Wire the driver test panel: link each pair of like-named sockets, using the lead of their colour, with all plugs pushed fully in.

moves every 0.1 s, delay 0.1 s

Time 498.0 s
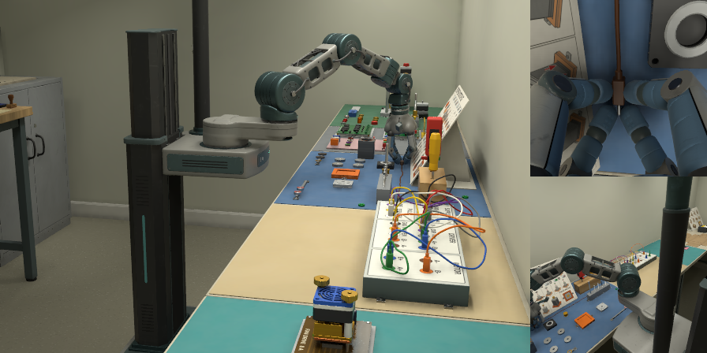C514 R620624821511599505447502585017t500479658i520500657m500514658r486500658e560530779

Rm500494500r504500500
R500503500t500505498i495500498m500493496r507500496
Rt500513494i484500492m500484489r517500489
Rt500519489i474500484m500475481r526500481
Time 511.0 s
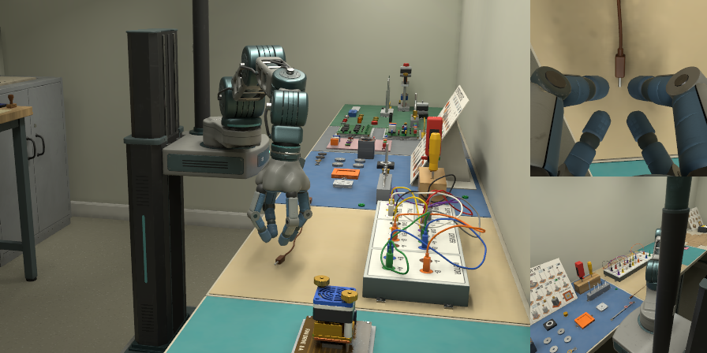C514 R509610583493600495539498408032t500474658i525500658m500525657r475500658e500531655

R495464515
R492460526501500499500
R490462535
R488466541502500499500
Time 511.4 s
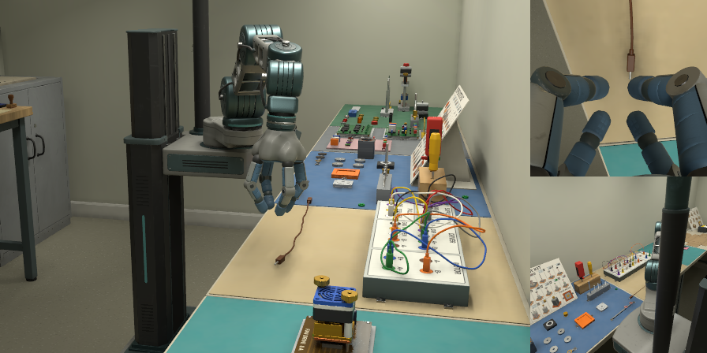C514 R506594592494600495539498408032t500474658i525500658m500525657r475500658e498515665

R487470544502500499500e485461539
R486472545502500498500e485466540
R485475547e487471542
R486478549502500498500
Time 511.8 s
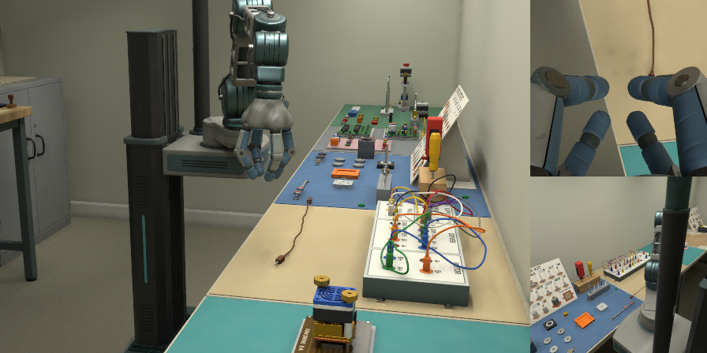C514 R500582612496600497539498408032t500474658i525500658m500525657r475500658e492500683

R485482550503500498500
R485485549
R487490545502500499500
R489494540502500499500
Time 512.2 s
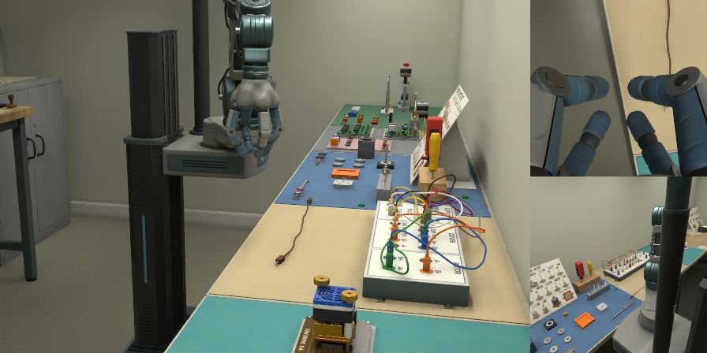C514 R494575632499600498539499408032t500474658i525500658m500525657r475500658e488493703

R491501529502500499500
R494505517502500499500
R497504507
hold
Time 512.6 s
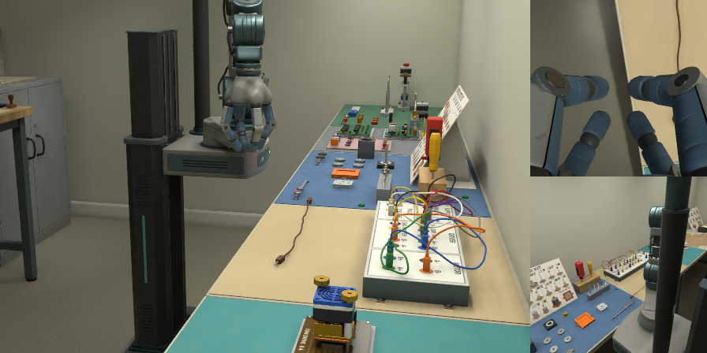C514 R491576641500600500539500408032t500474658i525500658m500525657r475500658e486492710

hold
hold
B500500502
B500500507
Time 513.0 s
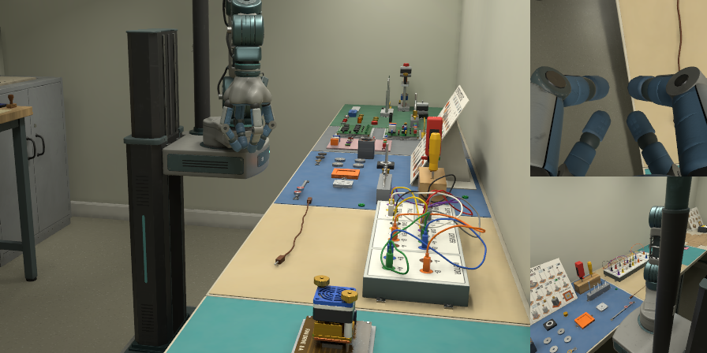C514 R492576641500600500539500408032t500474658i525500658m500525657r475500658e486492710

B500500515
B500500522
R501500500 B500500529
B500500535
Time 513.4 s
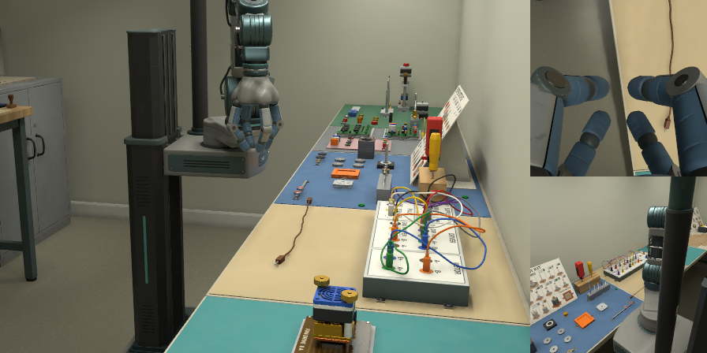C514 R499576643500600500545500411032t500474658i525500658m500525657r475500658e489492712

B500500541
B500500547
R500500501 B500500552
B500500557
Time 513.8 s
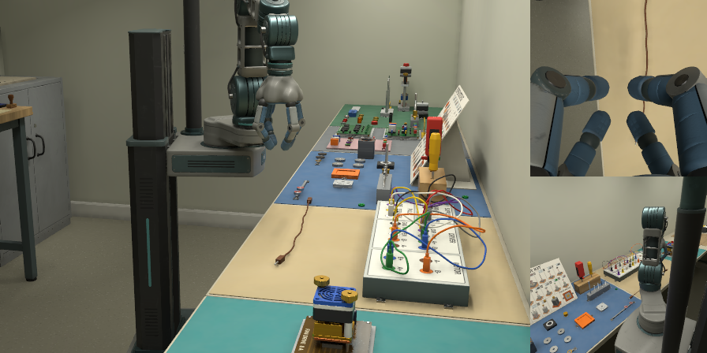C514 R515576650500600500557500418032t500474658i525500658m500525657r475500658e495492717

B500500562
R501500500 B500500566
B500500570
B500500574
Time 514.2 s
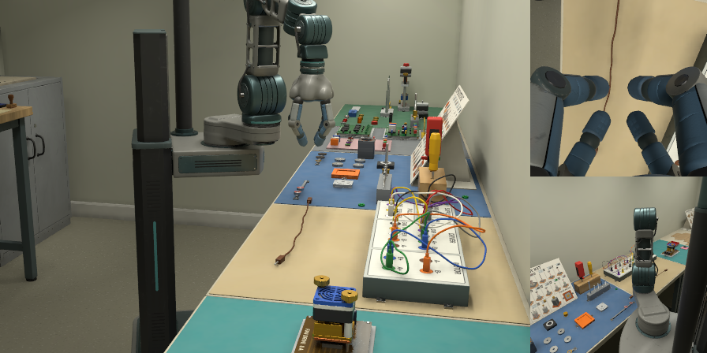C514 R535576664500600500573500431032t500474658i525500658m500525657r475500658e502492726

B500500577
B500500579
B500500580
B500500582
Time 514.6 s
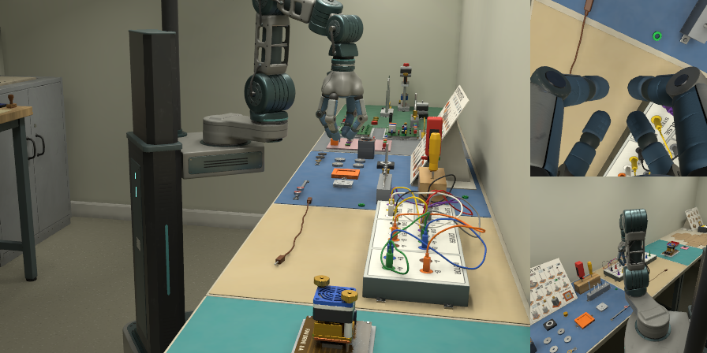C514 R555576686500600500587500451032t500474658i525500658m500525657r475500658e508492738

B500500583
B500500583
B500500582
B500500581
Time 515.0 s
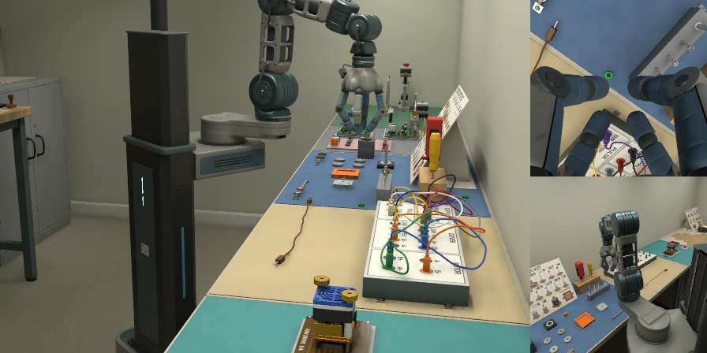C514 R569576713500600500597500475032t500474658i525500658m500525657r475500658e511492751

B500500579
B500500576
B500500574
B500500571
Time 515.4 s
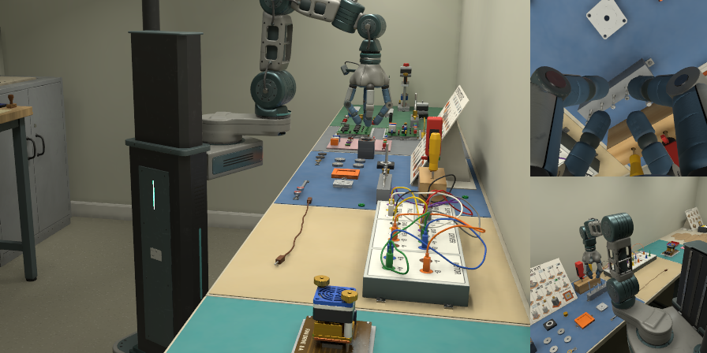C514 R576576741500600500600500498032t500474658i525500658m500525657r475500658e511492764

B500500567
B500500562
B500500557
B500500551
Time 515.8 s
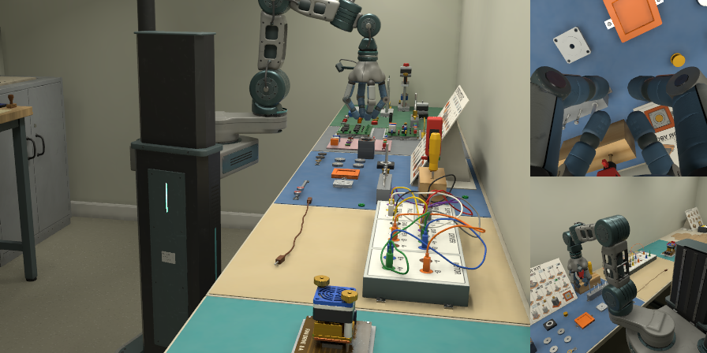C514 R577576765500600500598500518032t500474658i525500658m500525657r475500658e508492775

B500500546
B500500541
R500499499 B500500535
B500500528
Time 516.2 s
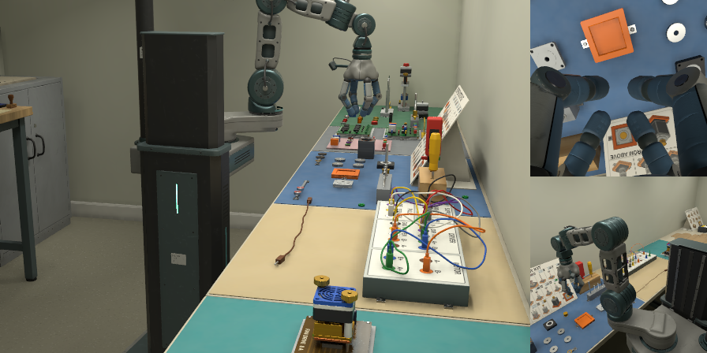C514 R575576780500600500595500531032t500474658i525500658m500525657r475500658e505492781

R500500499 B500500521
B500500514
B500500508
B498500502
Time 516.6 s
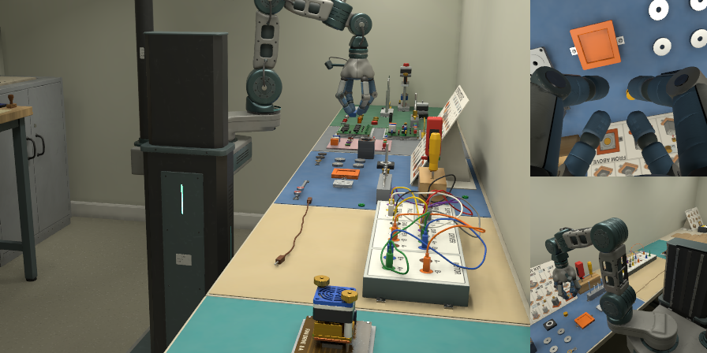C514 R573576786500600500594500535032t500474658i525500658m500525657r475500658e504492783

B491500500
B481500499
B471500499
B462500500
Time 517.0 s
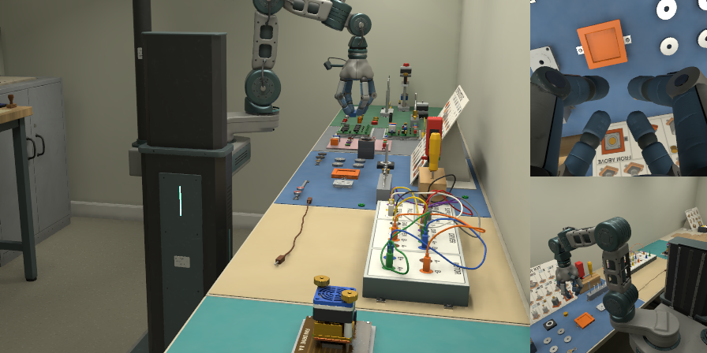C514 R572576778500600500594500535032t500474658i525500658m500525657r475500658e502492776

B454500500
B447500500
B441500500
B437500500
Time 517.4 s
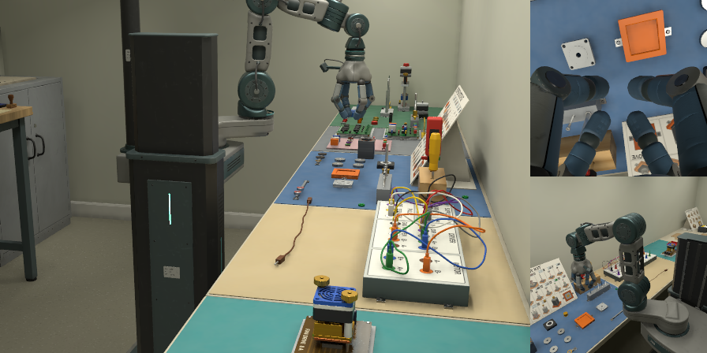C514 R566576756500600500594500535032t500474658i525500658m500525657r475500658e497492753

B435500500
B435500500
B436500500
R500500500 B439500500
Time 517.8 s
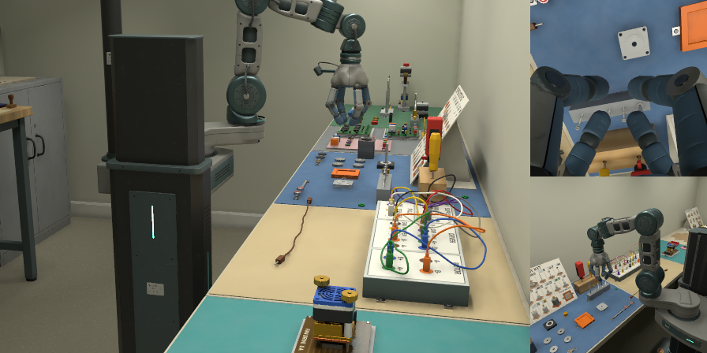C514 R560576727500600500594500535032t500474658i525500658m500525657r475500658e490492725

B444500500
B450500501
B457500501
B466500500
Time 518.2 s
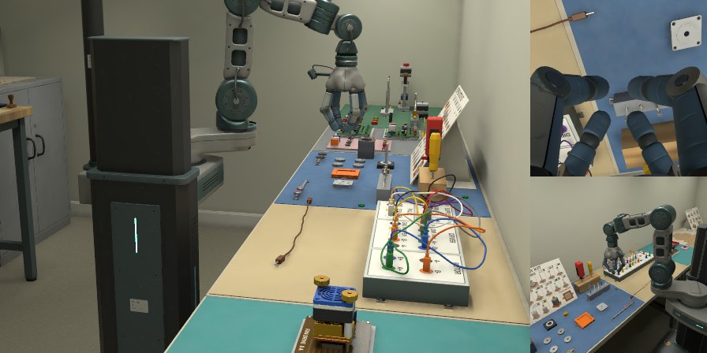C514 R554576705500600500593500536032t500474658i525500658m500525657r475500658e485492703

B475500500
B485500500
B495500499
B500500495
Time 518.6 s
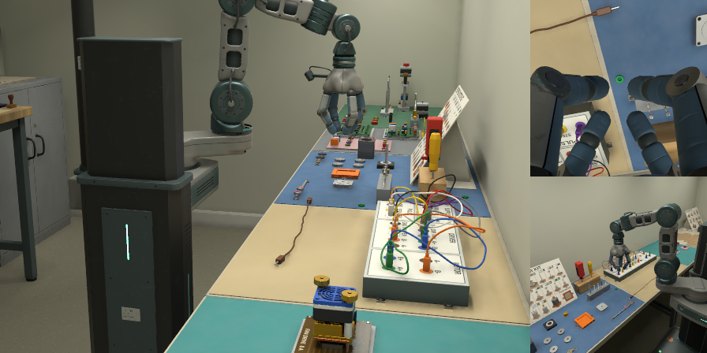C514 R553576697500600500594500535032t500474658i525500658m500525657r475500658e483492695

B501500489
B500500481
B500500473
R500500499 B500500466
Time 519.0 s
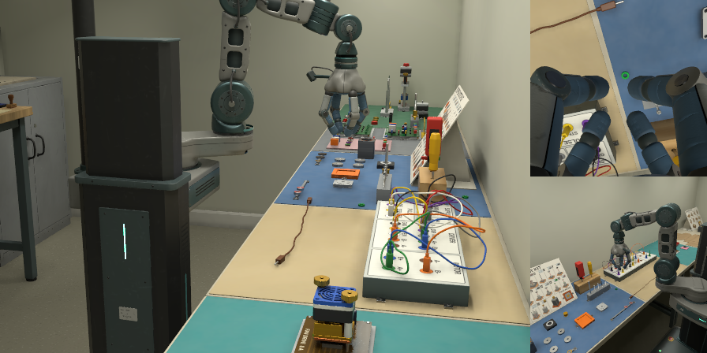C514 R554576692500600500595500530032t500474658i525500658m500525657r475500658e485492693

B500500461
B500500455
B500500450
B500500444
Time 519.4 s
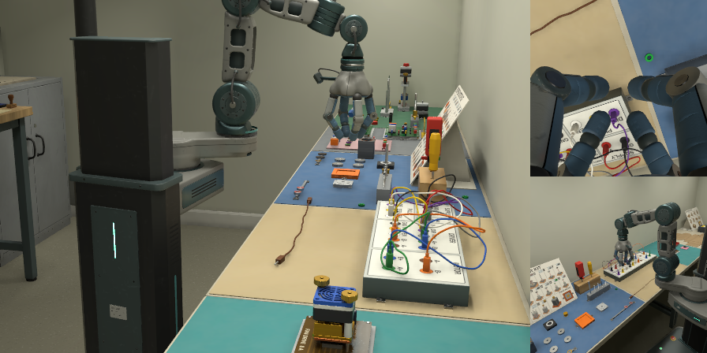C514 R556576675500600500599500517032t500474658i525500658m500525657r475500658e488492686

R500500499 B500500439
B500500435
B500500431
B500500427
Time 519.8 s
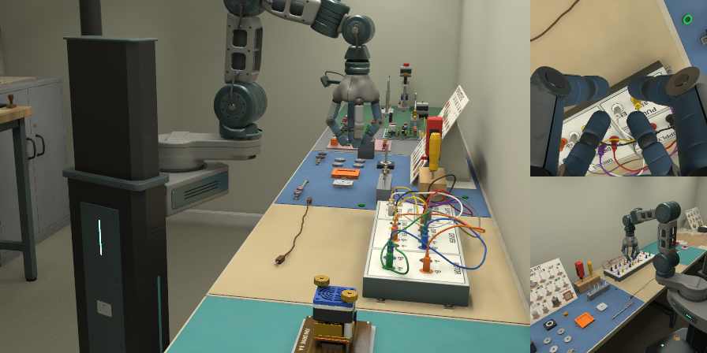C514 R555576651500600500600500497032t500474658i525500658m500525657r475500658e490492675

B500500424
B500500421
B500500419
B500500418
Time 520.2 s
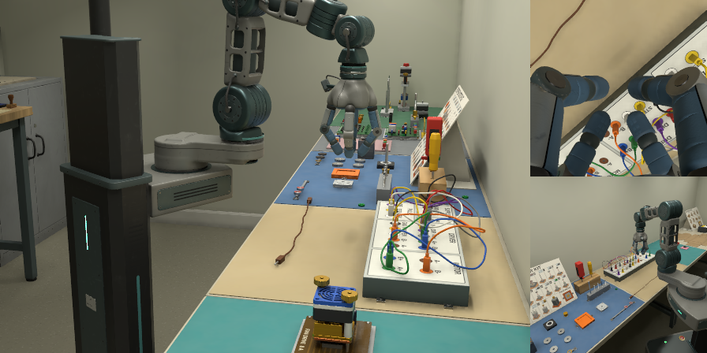C514 R548576622500600500596500473032t500474658i525500658m500525657r475500658e491492662

B500500418
B500500418
B500500418
B500500420
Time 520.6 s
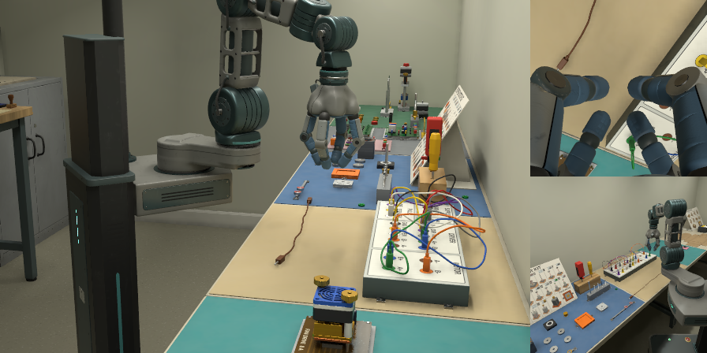C514 R533576596500600500586500450032t500474658i525500658m500525657r475500658e487492649

B500500422
B500500424
B500500426
B500500430
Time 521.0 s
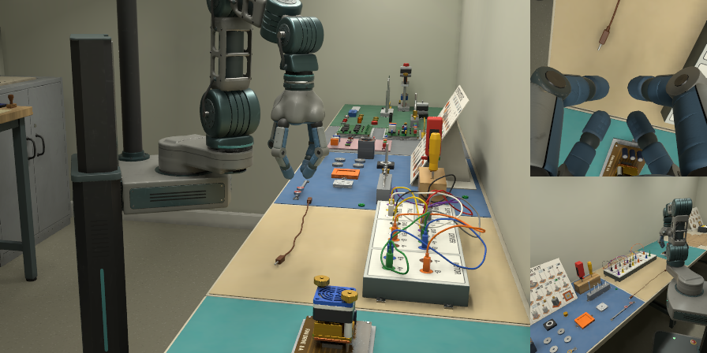C514 R513576575500600500572500431032t500474658i525500658m500525657r475500658e481492637

B500500435
B500500440
B500500445
B500500450
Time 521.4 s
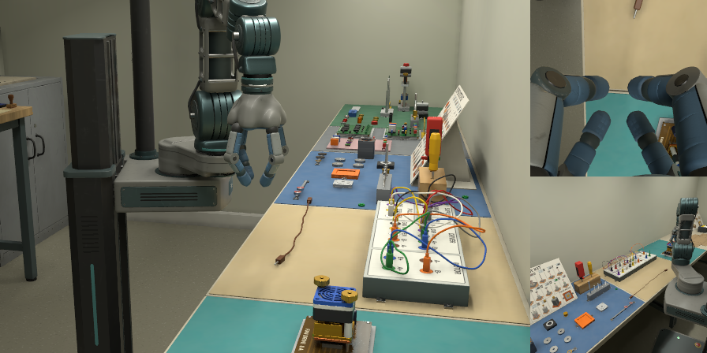C514 R494576562500600500557500418032t500474658i525500658m500525657r475500658e475492629

B500500456
B500500462
B500500469
R501500500 B500500476
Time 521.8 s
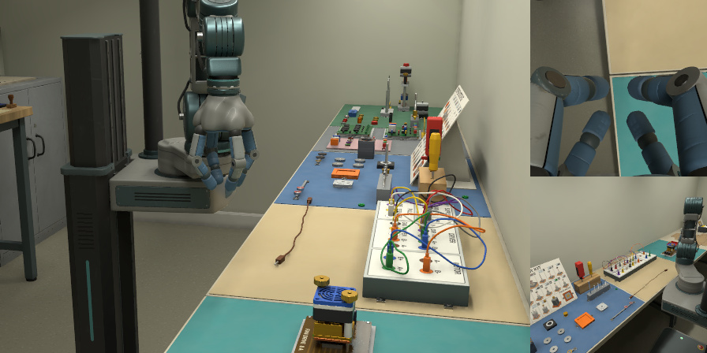C514 R480576556500600500547500412032t500474658i525500658m500525657r475500658e470492625

B500500482
R501500501 B500500489
R501499501
hold
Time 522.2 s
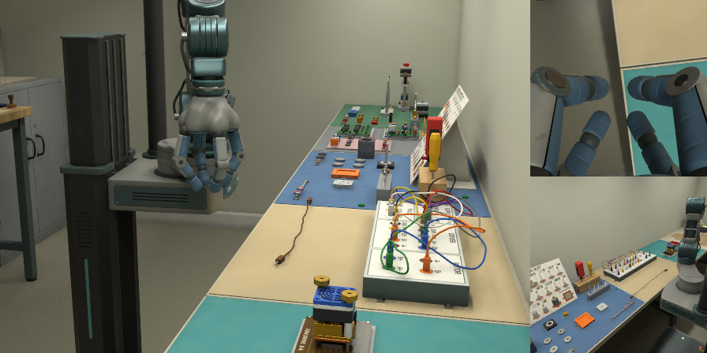C514 R476576555500600500544500410032t500474658i525500658m500525657r475500658e468492624

R500500500
hold
hold
hold
R501500502499496500500
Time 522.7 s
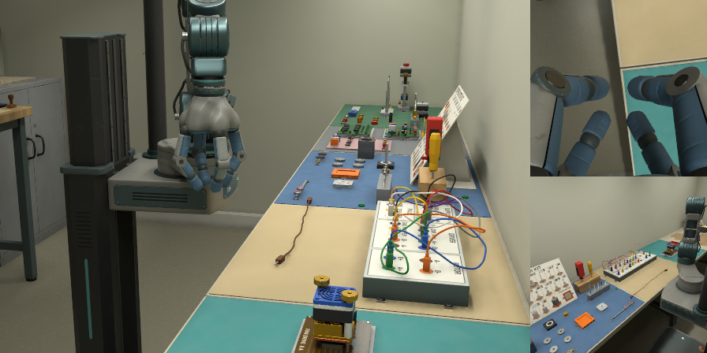C514 R477576555500600500544500410032t500474658i525500658m500525657r475500658e468492624

R502500503498491501500
R502500505498486501500
R503500506498483502500
R504500508497482502500
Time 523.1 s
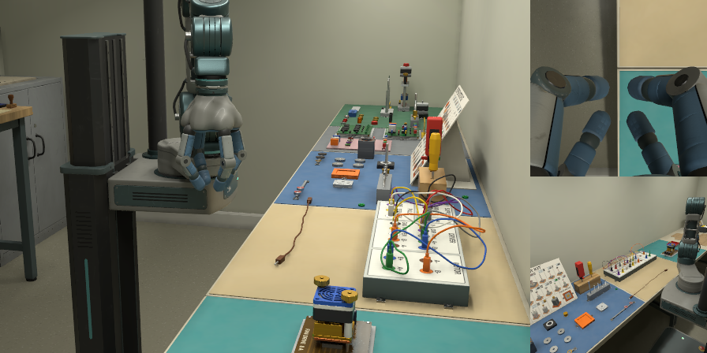C514 R477576557498600497560499420032t500474658i525500658m500525657r475500658e468492627

R506500509497481502500
R506500509498481502500
R506501509498482503500
R506500508497482503500
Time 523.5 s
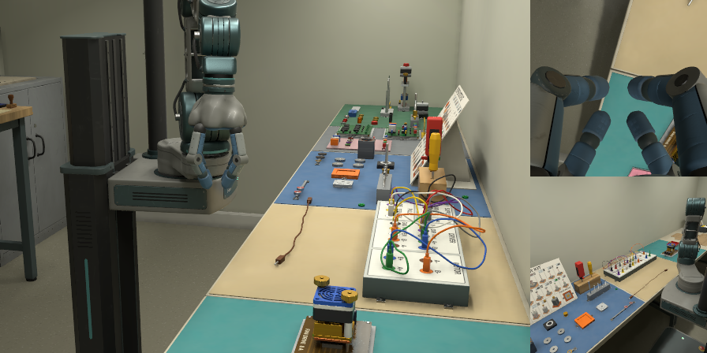C514 R480576560497600492580498440032t500474658i525500658m500525657r475500658e467492633

R506500509498482503500
R505500508498482503500
R506500507498481504500
R506500508498481504500
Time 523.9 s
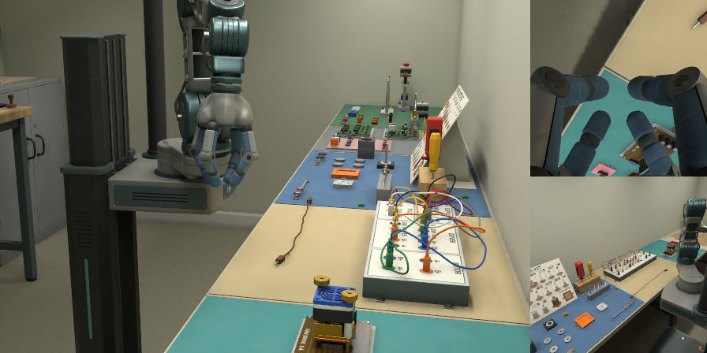C514 R482577563495599488593501464032t500474658i525500658m500525657r475500658e465493638

R506500508498482504500
R506500508498482504500
R506500507498482504500
R506500507498482504500
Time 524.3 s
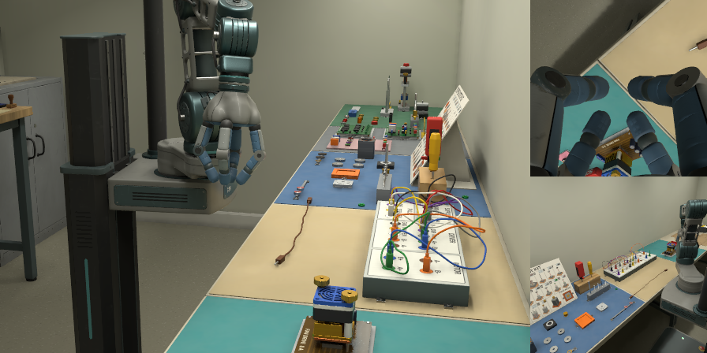C514 R485576567493598483599506491032t500474658i525500658m500525657r475500658e463494642

R506500507499482505500
R507500507499483505500
R507499507499483505500
R507499507498482506500
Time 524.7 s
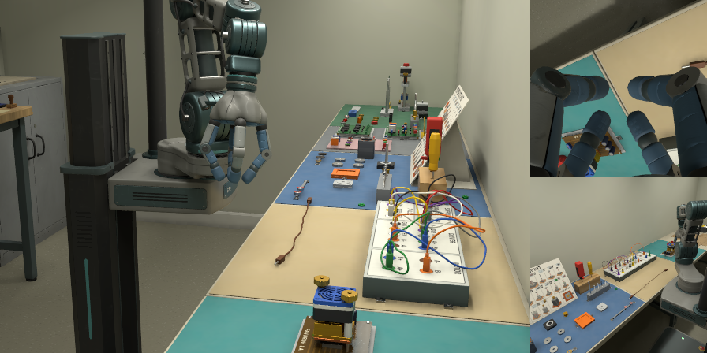C514 R487576570491597479598513517032t500474658i525500658m500525657r475500658e461494644

R507500507498482506500
R507500507499482506500
R507499506499482506500
R507499506499483506500
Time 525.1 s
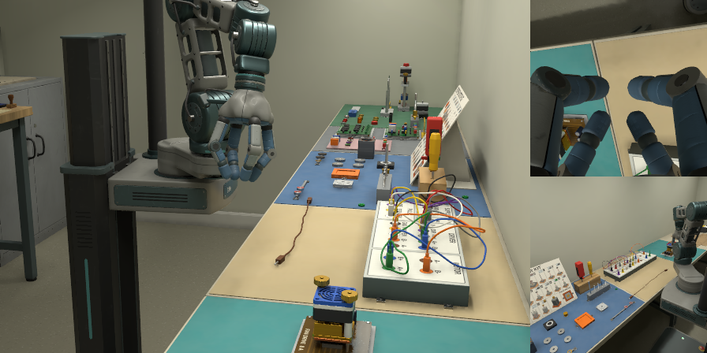C514 R490576572489596473588522543032t500474658i525500658m500525657r475500658e459495646

R508500507499483506500
R508500507499482507500
R508499506500482507500
R508499506500483507500
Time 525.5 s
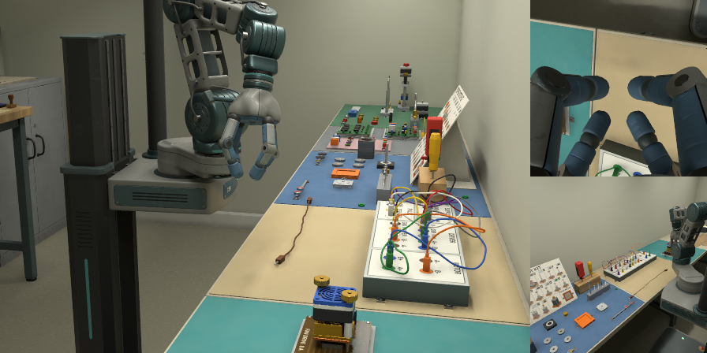C514 R494576575487594469571530564032t500474658i525500658m500525657r475500658e458496646

R508499506499483507500
R508499507499483507500
R509499507500483508500
R509499507500483508500
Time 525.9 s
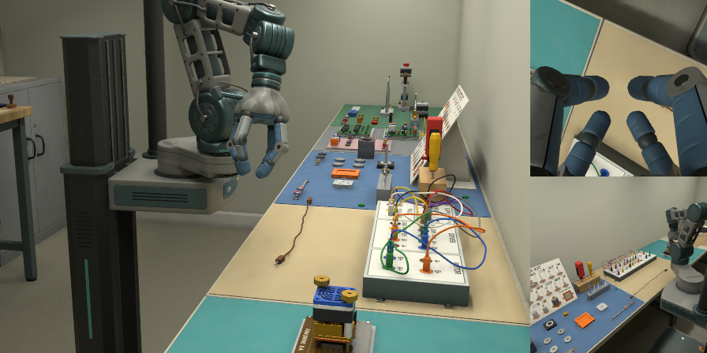C514 R497575578485593465549537579032t500474658i525500658m500525657r475500658e458496645

R509500506500483508500
R509501507500483508500
R510504507500483508500
R510508507500484509500
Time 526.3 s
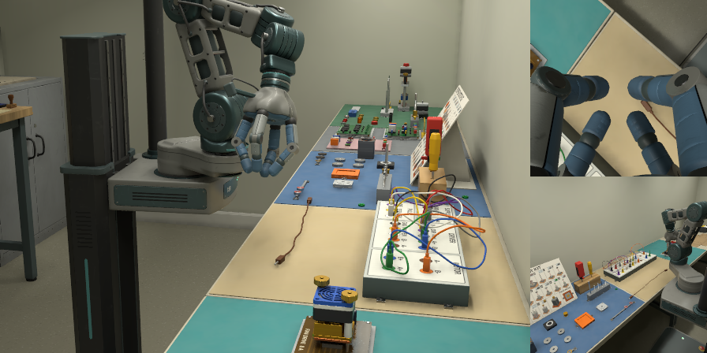C514 R501576580484591461522542588032t500474658i525500658m500525657r475500658e459495644

R509511507500484509500
R508512506500486507500e506497492
R507512505500488506500e501496479
R506514504500489506500e501495471
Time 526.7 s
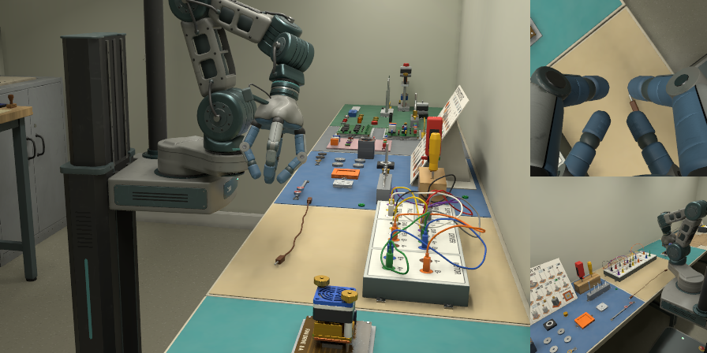C514 R505581583482588457498543590032t500474658i525500658m500525657r475500658e462494639

R507519505500488507500e508495472
R509525507501486508500e518495479
R510532507501484509500e528496486
R508537506501484509500e535500491
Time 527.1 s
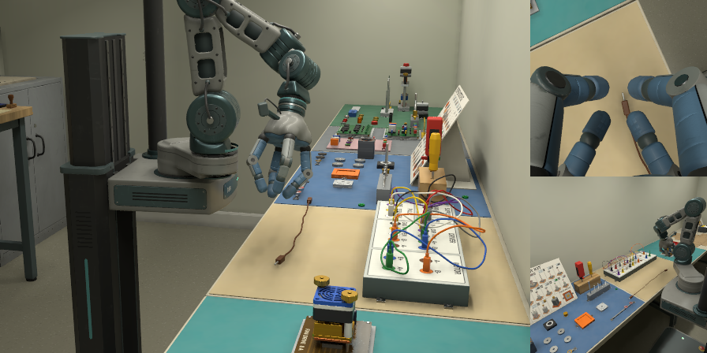C514 R508591585480586453474541587032t500474658i525500658m500525657r475500658e470492630

R506540505501487508500e537504494
R504541503501491505500e537509496
R502535502501495502500e528511497
R501525501501497501500e518511497
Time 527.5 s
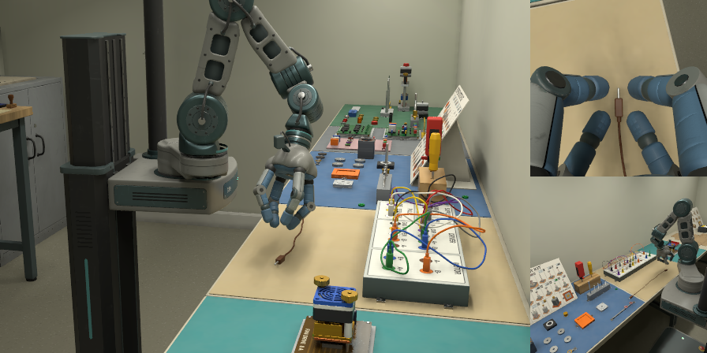C514 R510608587479585451458538583032t500474658i525500658m500525657r475500658e486495628

R500513501
hold
R500500500500500499500
hold
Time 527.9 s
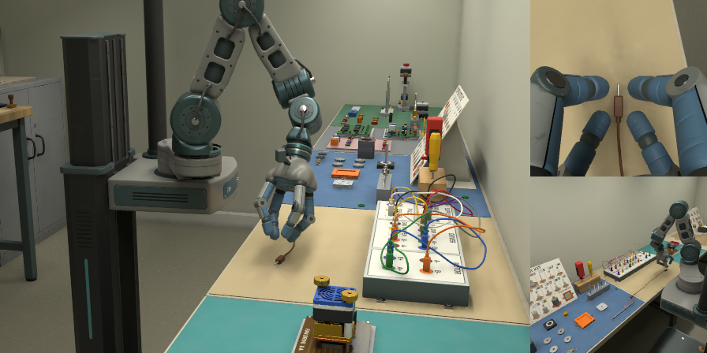C514 R510612587480585451457537582032t500474658i525500658m500525657r475500658e488497627

R500502499
R500516499500499500500e511508499
R499531497500498500500e521517498
R498530497e520518498
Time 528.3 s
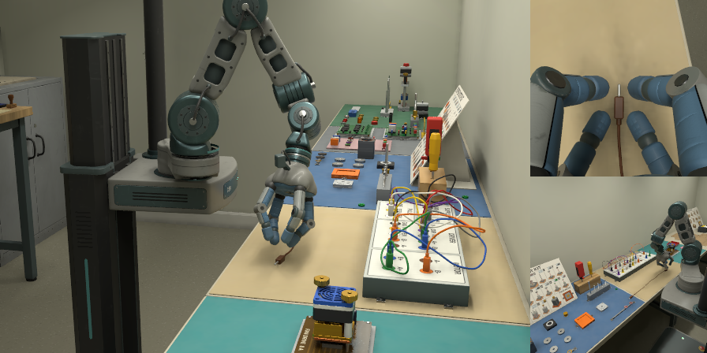C514 R510618586480585451456537582032t500474658i525500658m500525657r475500658e493501627

R500519500500499499500t500505500i495500500m500496500r505500500e510514499
R500510501e503507500
R499506500t500505500i495500500m500497501r504500501e501506499
R500505499t500505500i495500500m500503501r497500501
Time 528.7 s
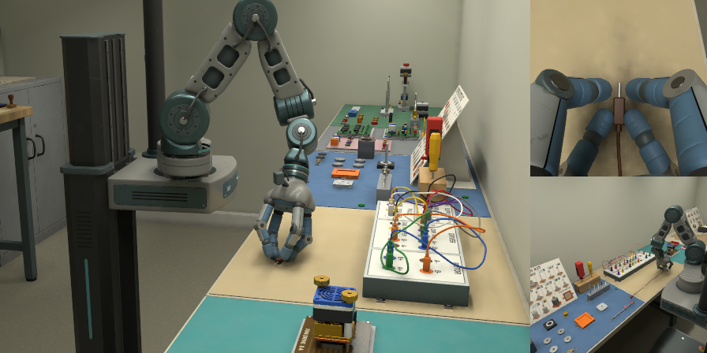C514 R510623586481585450456538581022t500479658i521500658m500519656r481500656e496504627

Rt500505500i495500500r496500501
Rt500505500i495500500
Rt500506500i495500500
R500503499t500505500i495500500m500505502
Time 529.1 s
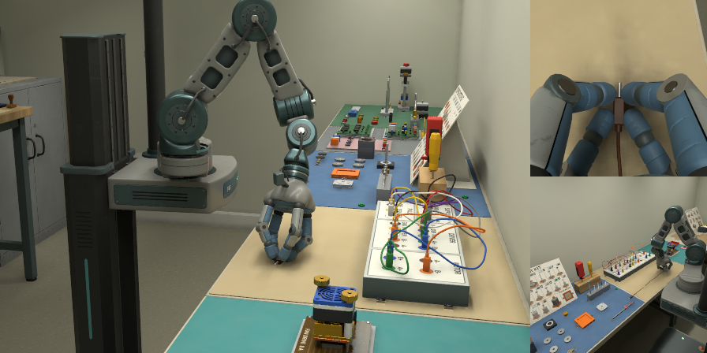C514 R510624586481585451456538582016t500485658i516500658m500519655r481500655e495504627

Rt500506500i495500500
Rt500506500i494500500r496500502
Rt500506500i494500500
Rt500501499i493500499
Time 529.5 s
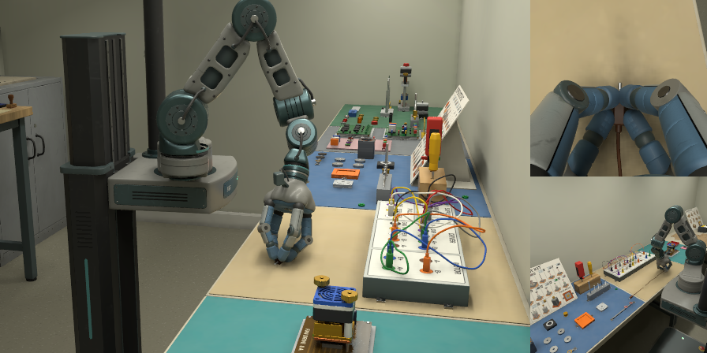C514 R510624586481585451456538582011t500490659i512500659m500520655r481500656e495504627

Rt500508495i489500493m500495498r505500498
Rt500515491i478500486m500485493r516500492
Rt500521486i470500477m500476486r525500485
R500502500i471500479
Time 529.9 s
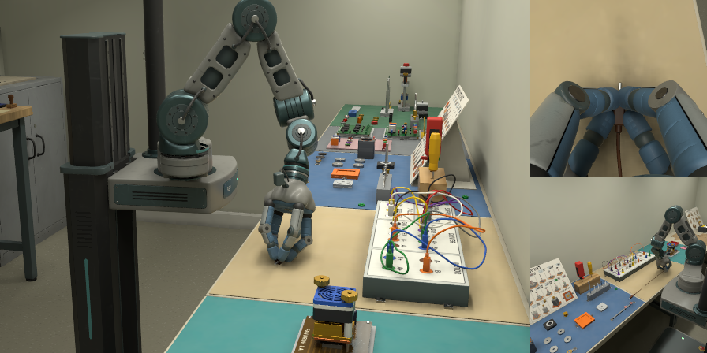C514 R510624586481585450456538581008t500492657i510500658m500518654r483500655e496504627

hold
Rt500518488
hold
R500497499e495499499
R500492499e491495499
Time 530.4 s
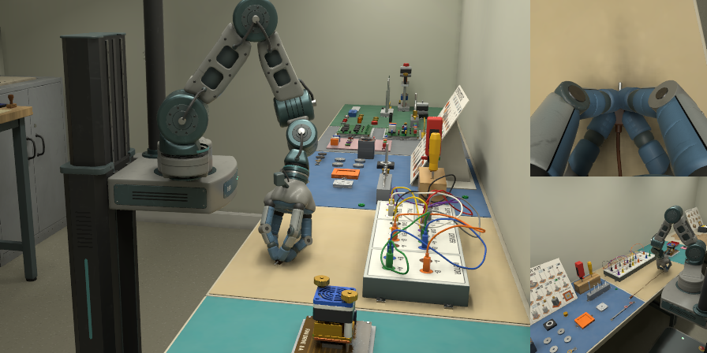C514 R510623586481585450456538581006t500492656i509500657m500518654r483500655e495504627

R500483499t500516490i474500482m500480489r521500488e485491499
R502476500t500513493i480500487m500486493r515500492e481489499
R508474499
R515476497
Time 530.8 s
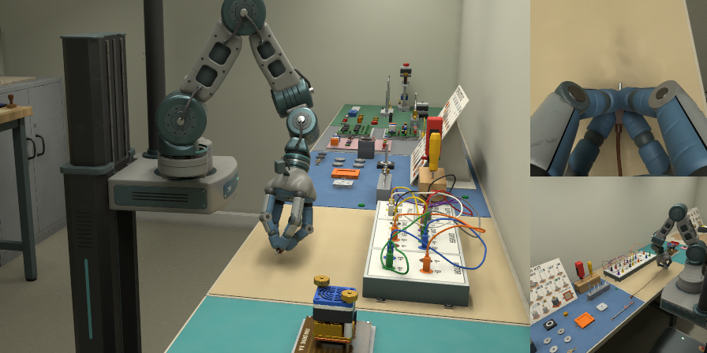C514 R511614586482585451456538581007t500492657i510500657m500518655r483500655e488500626

R513485497t500515491i477500485m500482491r518500490
Rt500514492i478500486m500483492r517500491
R500499500t500513492i480500487m500485492r515500492
R500500500
